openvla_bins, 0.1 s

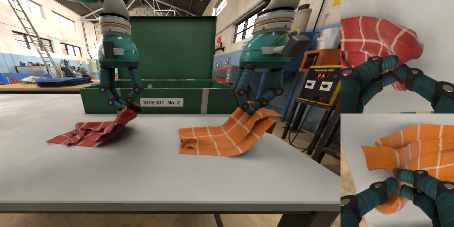R 192 -14 286, 0 94 34, -100 -2 5, 0, tips 0 -7 143, 12 8 144, -12 8 145. L -117 -25 311, -2 94 34, 99 6 -11, 0, tips 0 6 143, 12 -7 145, -12 -7 146. Base. Head 0 20. Camera 173, 0 -94 -34

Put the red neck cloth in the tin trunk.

128 128 128 128 128 128 0 128 128 128 128 128 128 128 128 128 127 127 128 128 129 126 0 128 128 128 128 129 128 128 128 128 128 128 128 128 128
